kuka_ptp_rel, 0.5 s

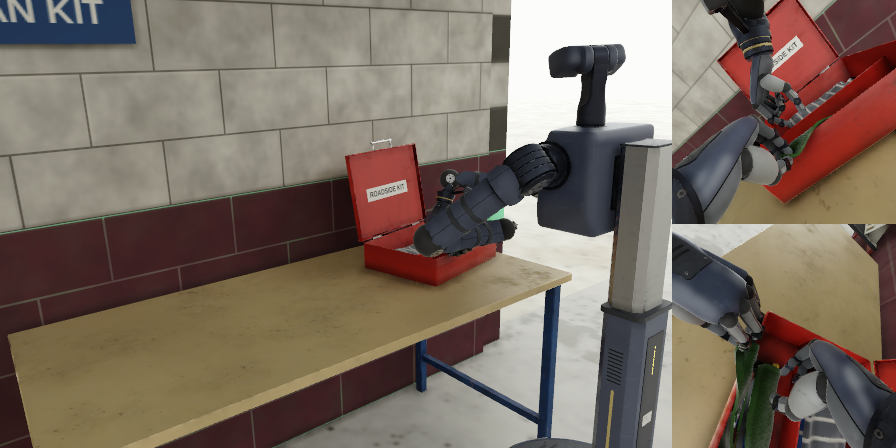R joints 62 7 -62 62 72 -81 -42, 571 14 124, -6 -25 -97, 2 97 -25, 17, tips 15 24 124, 15 69 125, 7 44 74, -10 40 66, -21 39 60. L joints 47 25 -95 116 -20 -98 96, 477 41 105, 48 5 -88, -87 -9 -48, 0, tips 16 -45 122, 20 -58 125, 4 -56 124, -13 -53 122, -28 -54 109. Torso joints 783. Base. Camera -775 1375 697, 80 -54 -25, -56 -82 -4

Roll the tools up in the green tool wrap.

R: PTP_REL {A1 -1.92, A2 5.79, A3 2.09, A4 6.04, A5 -3.76, A6 1.62, A7 15.13}
